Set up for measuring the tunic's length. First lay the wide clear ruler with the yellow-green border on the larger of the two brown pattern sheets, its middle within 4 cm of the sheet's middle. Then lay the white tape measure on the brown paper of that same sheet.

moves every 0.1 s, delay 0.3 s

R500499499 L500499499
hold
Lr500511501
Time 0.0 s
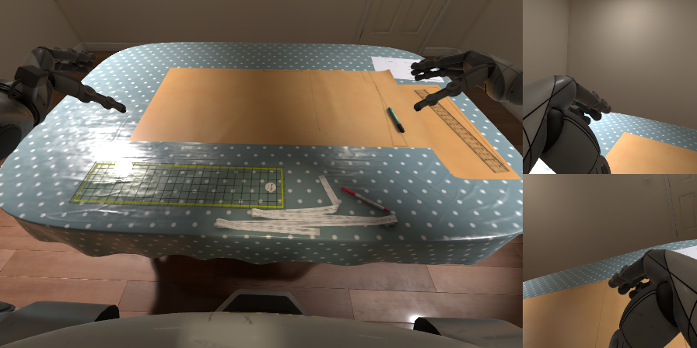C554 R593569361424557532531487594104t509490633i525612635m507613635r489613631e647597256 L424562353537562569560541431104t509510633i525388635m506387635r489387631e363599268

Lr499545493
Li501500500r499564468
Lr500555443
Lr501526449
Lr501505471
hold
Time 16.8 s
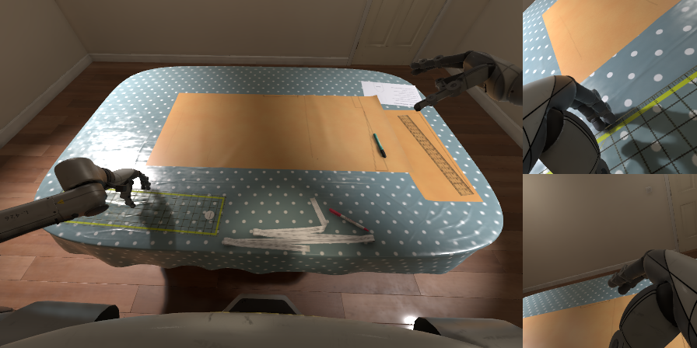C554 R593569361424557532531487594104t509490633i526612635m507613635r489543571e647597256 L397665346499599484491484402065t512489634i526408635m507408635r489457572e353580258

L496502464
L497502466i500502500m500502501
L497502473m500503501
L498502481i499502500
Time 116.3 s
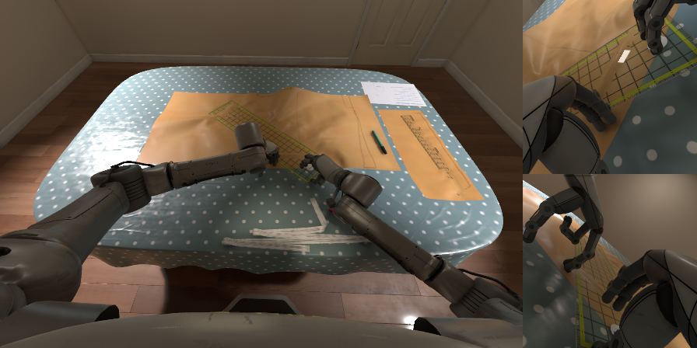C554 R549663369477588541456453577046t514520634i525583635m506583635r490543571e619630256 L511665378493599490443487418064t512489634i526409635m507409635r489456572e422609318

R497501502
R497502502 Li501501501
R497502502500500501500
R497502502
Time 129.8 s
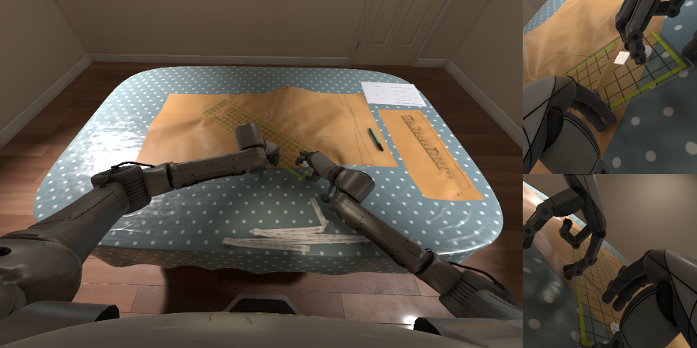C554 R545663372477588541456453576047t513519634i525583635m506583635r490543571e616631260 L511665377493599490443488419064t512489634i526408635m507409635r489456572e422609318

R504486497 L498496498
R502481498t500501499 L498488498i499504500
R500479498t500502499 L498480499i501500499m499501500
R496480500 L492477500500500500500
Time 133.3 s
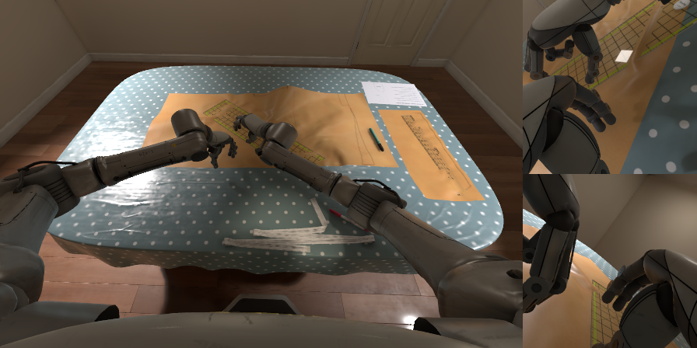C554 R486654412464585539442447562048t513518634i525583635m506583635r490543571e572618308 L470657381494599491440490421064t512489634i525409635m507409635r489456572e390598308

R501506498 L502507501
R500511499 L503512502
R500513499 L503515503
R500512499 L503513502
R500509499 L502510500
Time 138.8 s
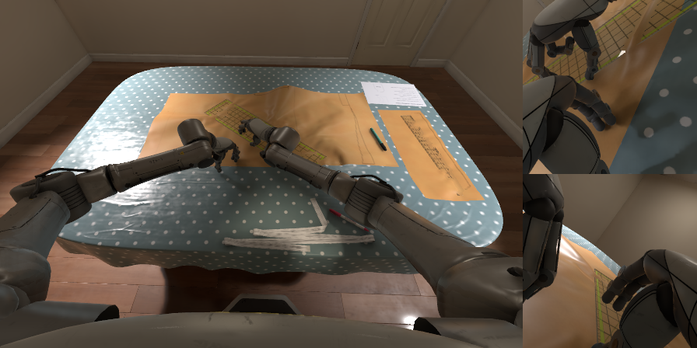C554 R490662417464585538443447563048t513518635i525583635m506583635r490543571e570615311 L472665383495600493440492421065t512489634i525410635m507407635r489456572e394603308

R504501502t500497500
R504501502 Lm500505501
R504501503 Li501499500
R504501503t500497499 Li501500500m500506501
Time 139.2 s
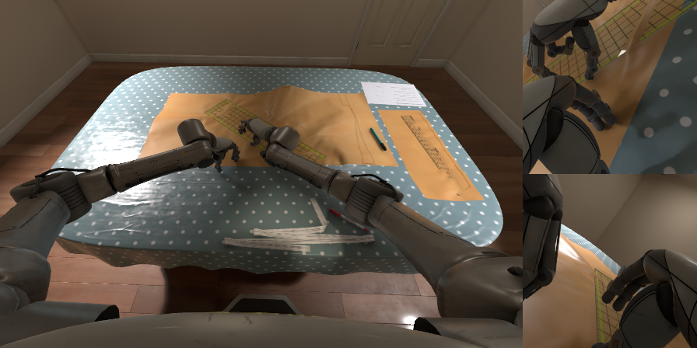C554 R490662417464585538443447563048t513519635i525583635m506583635r490543571e570615312 L472665384495600493440492421065t512489634i525409635m507407635r489456572e394603308

R505501503
Lm500507501
R505500502 L499505497i499500500
hold
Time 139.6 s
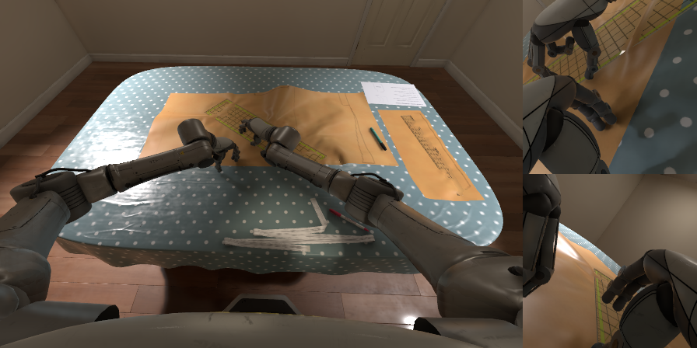C554 R490662418464585538443447563048t513519634i525583635m506583635r490543571e570615312 L472665384495600493440492421065t512489634i526409635m507407636r489456572e394603308

Rt499497501 Lm500508500
hold
Lm500509500
hold
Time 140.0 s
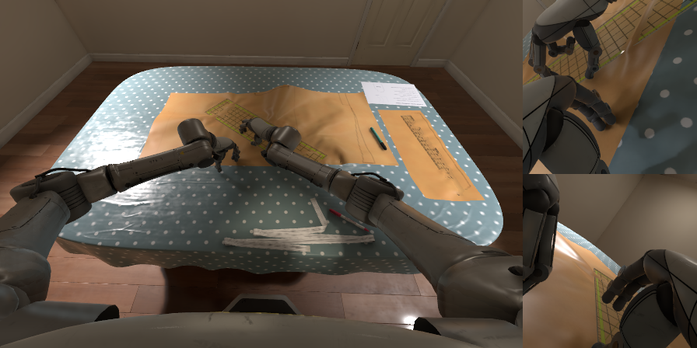C554 R491662418464585538443447563048t513519633i525583635m506583635r490543571e571614312 L472665384495600493440492421065t512489634i525409635m507407636r489456572e394603308

Lm499509499
Rt499496501
Lm499510499
hold
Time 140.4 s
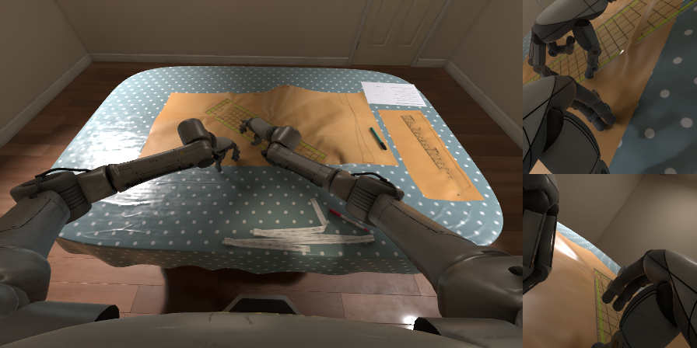C554 R491662418464585538443447563047t513519634i525583635m506583635r490543571e571614312 L472665384495600493440492421065t512489634i525409635m507407636r489456572e394603308

hold
Lm500501500
Rt499496500 Li501503500m501494500
Lm501493500
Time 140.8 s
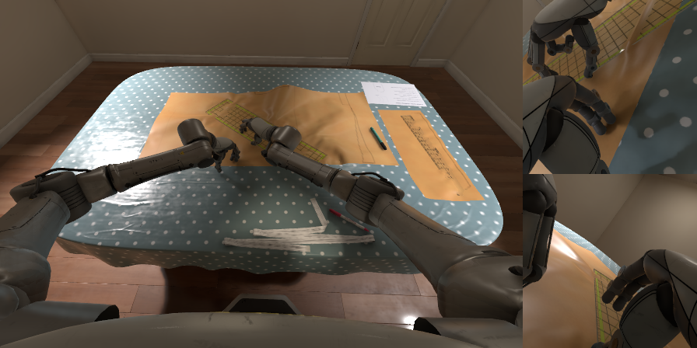C554 R491662418464585539443447563048t513519635i525583635m506583635r490543571e571614312 L472665383495600493440492421062t512489634i525407635m506416635r489456572e394603308

Li501504500
Lm500496500
Rt499496499 Li500505501
Lm500497501
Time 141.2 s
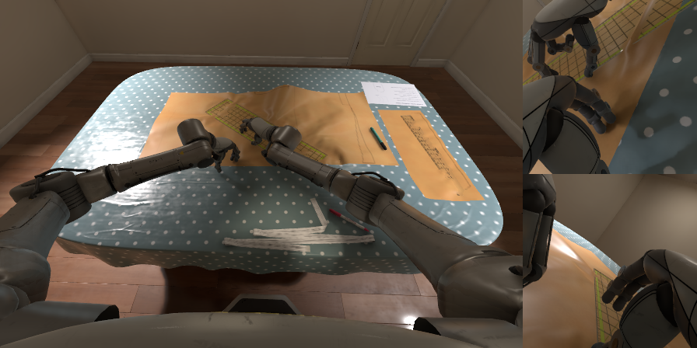C554 R491662418464585539443447563048t513519634i525583635m506583635r490543571e571614312 L471666383496600493440491420064t512489634i526407635m507411635r489456572e393603308

Lm500497501
R502500500 Li500505500
Li500506500m500499500
Rt499496501
Li499506500
hold
Li499507500
R503501500t499497500
Lm500498501
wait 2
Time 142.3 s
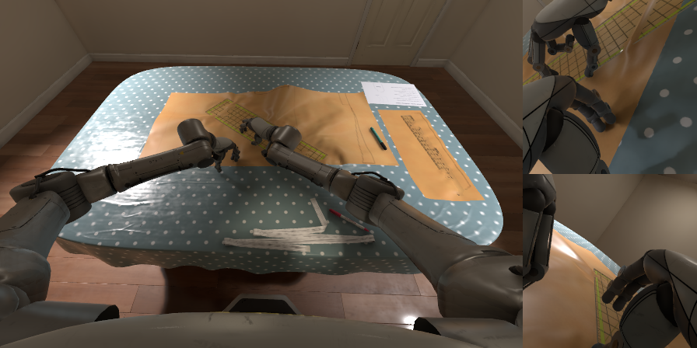C554 R491662418464585539443447563048t513518634i525583635m506583635r490543571e571614312 L472665383496600493440492420065t512489634i526408635m507409635r489456572e393603308

Li500508500
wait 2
R503500501
Li499508500
hold
Li499508500
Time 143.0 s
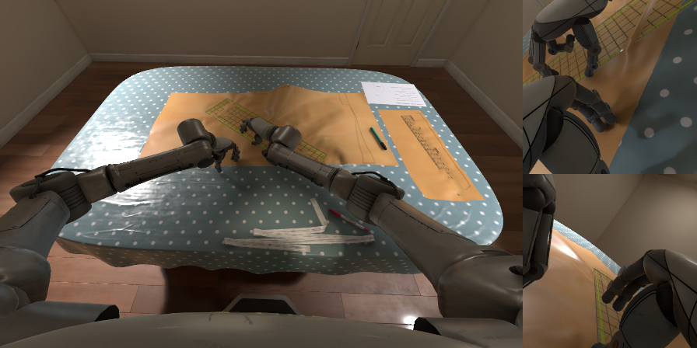C554 R491662418464585539443447563048t513519634i525583635m506583635r490543571e571614312 L472665383495600493440492420064t512489634i526408635m507409635r489456572e393603308

hold
hold
Rt499497501
Lm500497501
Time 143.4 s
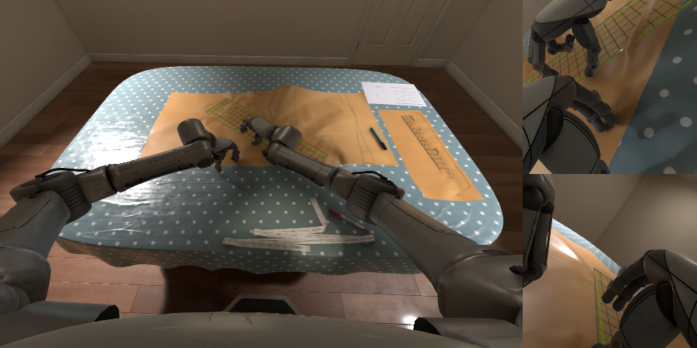C554 R491662419464585539443447563048t513518634i525583635m506583635r490543571e571614313 L472665383495600493440492420064t512489634i525409636m507409635r489456572e393603308

hold
R503501501
Rt500497500 Li500506500
Lm501498501
Li500503500
hold
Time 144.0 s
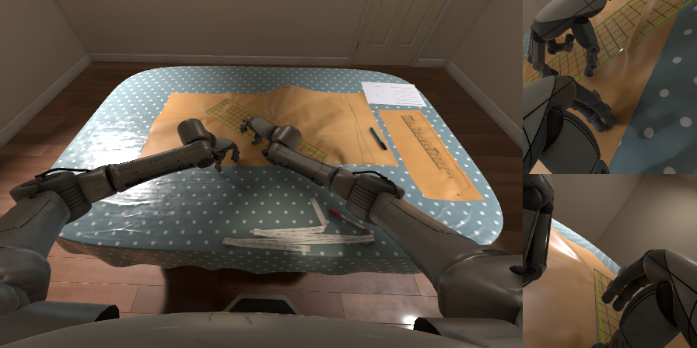C554 R491662419464585539443447563048t513518635i525583635m506583635r490543571e571613313 L472665383495600493440492420063t512489634i525411636m507409635r489456572e393603308

Li500502500
Li500501500
hold
R503501501 Li499500500
Li500499500
hold
Li500499500m500499501
Li500498500
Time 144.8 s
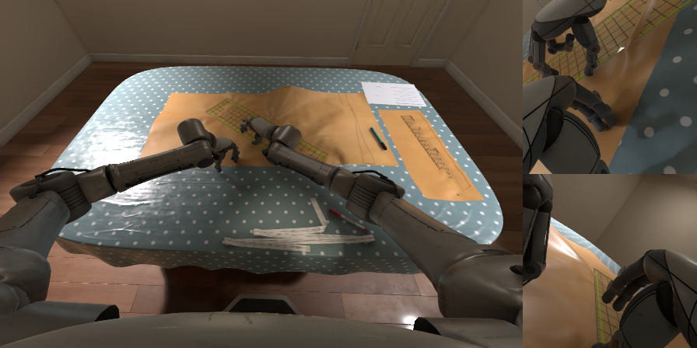C554 R492662419464585538443447563048t513519634i525583635m506583635r490543571e571613313 L471665383495600493440491420063t512489634i526412636m507408635r489456572e394603308

R503500501t500497500
Lm500500501
Li500497500
R503500500
hold
Li500497500m500501501
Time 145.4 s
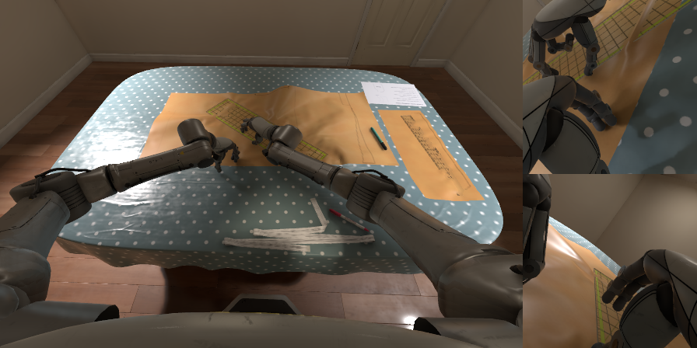C554 R492662419464585539443447563048t513519634i525583635m506583635r490543571e571613313 L471665383495600493440491421064t512489634i526411635m507408635r489456572e394603308

hold
R503500501 Li500496499
Rt499496500 Lm500502501
Li500496500
Li500499500
Li500501500
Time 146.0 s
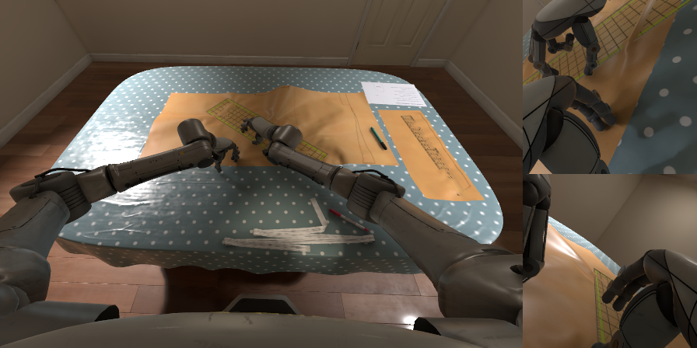C554 R492662419464585539443447563048t513519634i525583635m506583635r490543571e571613313 L471665383495600493440491421065t512489634i526408635m507408635r489456572e393603308

Li500502500m500502501
Li500502501
R503500500
Li500502500m500503501
R503500501 Li500502500
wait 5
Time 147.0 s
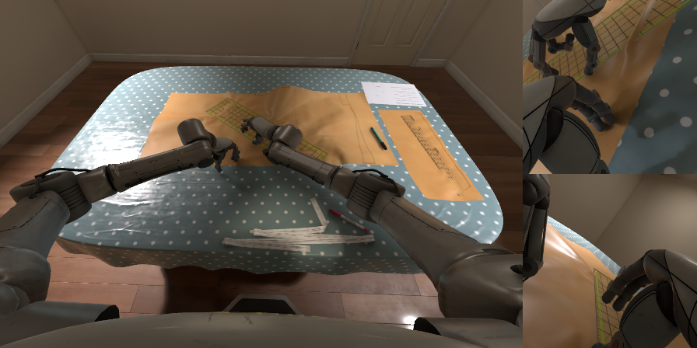C554 R492662420464585539443447563048t513519634i525583635m506583635r490543571e571613313 L472665383495600493440492421065t512489634i526409635m507408635r489456572e393603308

hold
hold
R504500501 Li500502500
Lm499503501
hold
hold
Lm500504500
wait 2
Li501500500
hold
Li500499500
R503500501
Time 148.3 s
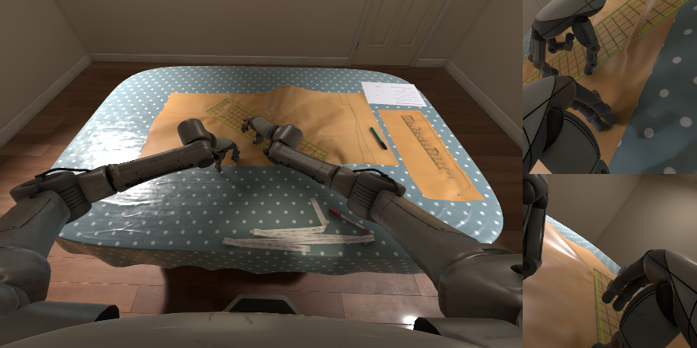C554 R493662420464585539443447563048t513519634i525583635m506583635r490543571e571612313 L472665383495600493440492421064t512489634i526410635m507408635r489456572e394603308

hold
Rt499497501
hold
Li500499500m500505501
R503501500
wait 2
Lm500505500
R503501500 Li500498500
Rt499496500
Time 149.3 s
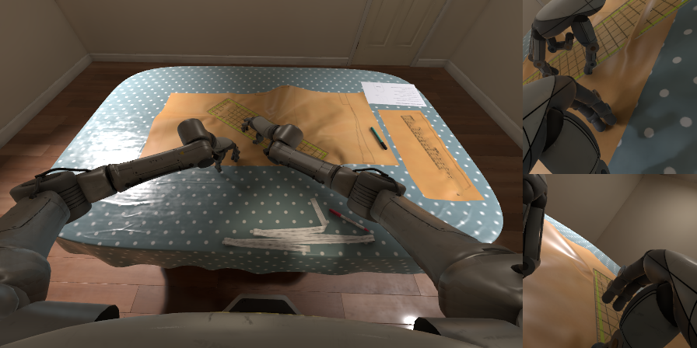C554 R493662420464585539443447563048t513519635i525583635m506583635r490543571e571612314 L472665383495600493440492421064t512489634i526410635m507408635r489456572e393603308

hold
R503501501t499496499
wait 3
Lm500506500
R503500500
hold
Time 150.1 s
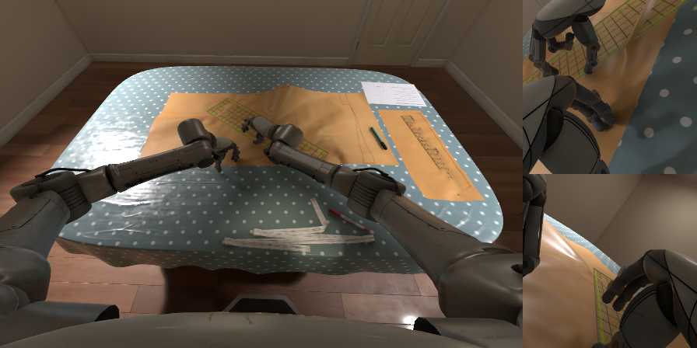C554 R493662420464585539443447563048t513518633i525583635m506583635r490543571e571612314 L472665383495600493440492421064t512489634i526409635m507408635r489456572e394603308

R503500500t499497501
hold
Li500498500
hold
R503501501
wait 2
Li500498500
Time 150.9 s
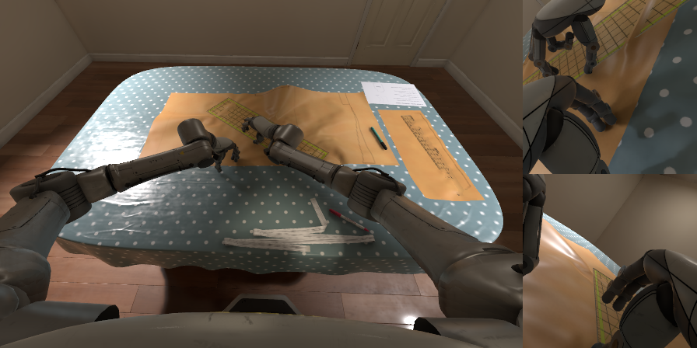C554 R493662420464585539443447563048t513519634i525583635m506583635r490543571e571612314 L472665383495600493440492421064t512489634i526409635m507408635r489456572e393603308

Lm500507500
hold
hold
R504501501
Li500497500
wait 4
Li500498500
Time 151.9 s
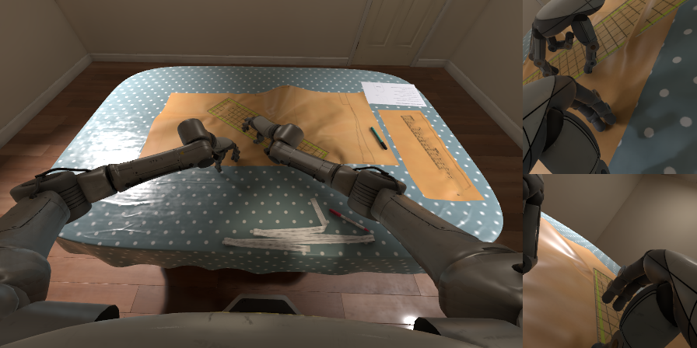C554 R493662421464585538443447563048t513519634i525583635m506583635r490543571e571612314 L472665383495600493440492421065t512489634i526409635m507408635r489456572e394603308

Lm500508500
hold
R504500501
hold
Li500499500
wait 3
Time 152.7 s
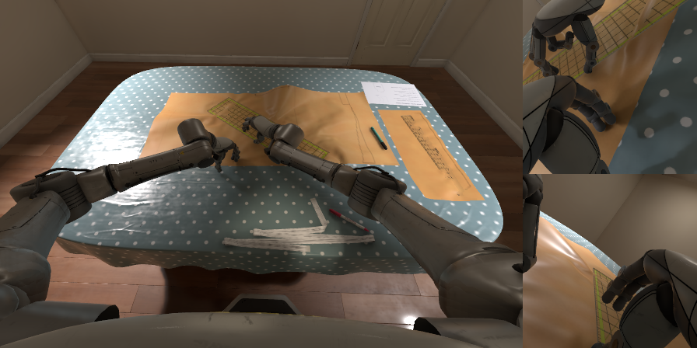C554 R494662421464585538443447563048t513519634i525583635m506583635r490543571e572611314 L472665383495600493440492421065t512489634i526408635m507408635r489456572e394603308

hold
hold
Rt499496500
R504500501 Li500499501
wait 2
Li499500500m499508500
hold
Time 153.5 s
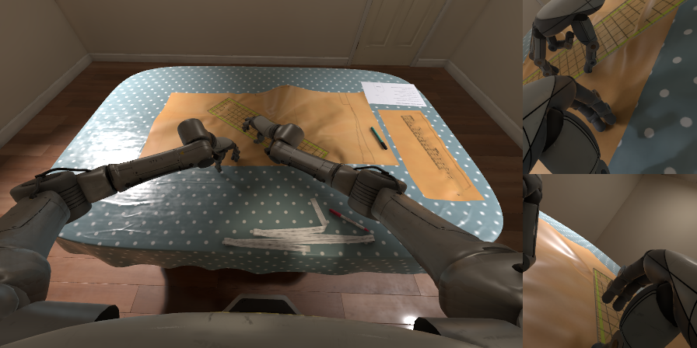C554 R494662421464585538443447563048t513519634i525583635m506583635r490543571e572611314 L472665383495600493440492421065t512489634i526408636m507408635r489456572e394603308

Li500500499
hold
hold
R504500501 Lm500508499
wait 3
Li500501500
hold
hold
Li500501501
R504501501
hold
Lm500499500
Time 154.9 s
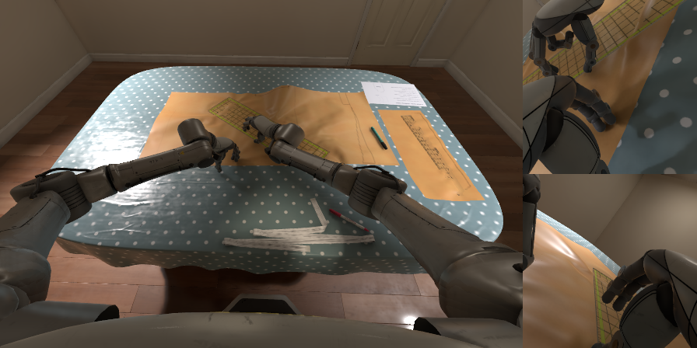C554 R494662421464585538443447563048t513519634i525583635m506583635r490543571e572611315 L472665383495600493440492421064t512489634i525409635m507409635r489456572e394603308

Li500504500m500494501
Li500505500m500493501
hold
Li500506500m500497500
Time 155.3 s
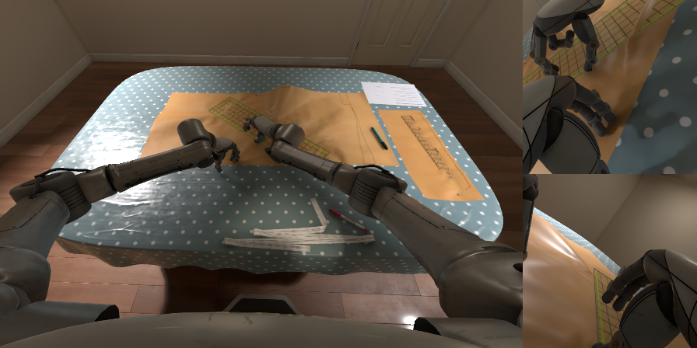C554 R495662422464585539443447563048t513519634i525583635m506583635r490543571e572611315 L472665383496600493440492421062t512489634i526406636m507416635r489456572e393603308

Lm500497500
R503500500 Li500507500m500497500
Lm500497500
Rt499497500 Li500508500m500497500
R503500501 Li499508500
Li499509499
hold
